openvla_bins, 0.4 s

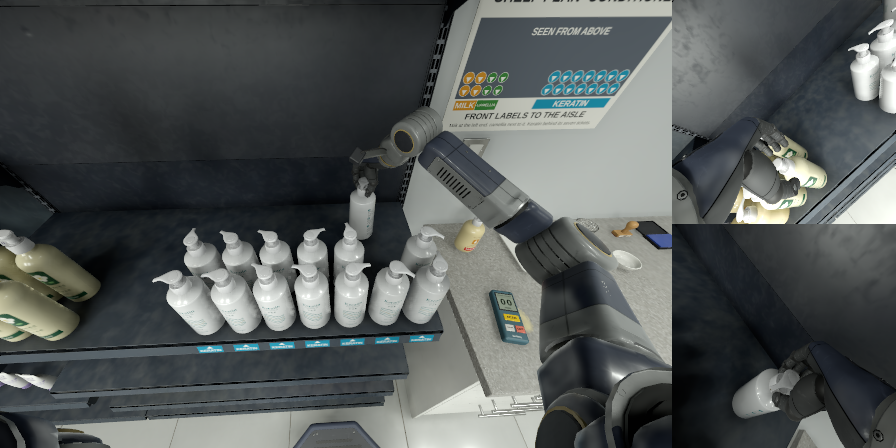R 73 -92 657, -2 68 74, -45 -66 60, 24, tips 14 29 124, 20 70 126, 2 67 125, -12 60 121, -27 62 109. L -606 84 384, 0 69 72, -15 72 -68, 49, tips 15 -15 124, 21 -79 126, 4 -79 125, -13 -79 121, -28 -81 110. Base. Camera 595, 0 -69 -72

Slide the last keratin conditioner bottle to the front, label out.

136 149 108 129 58 54 23 128 127 128 128 128 128 128 128 128 128 128 128 128 128 128 128 128 128 128 128 128 131 128 128 128 128 128 128 128 128 128 128 128 128 128 128 128 128 128 128
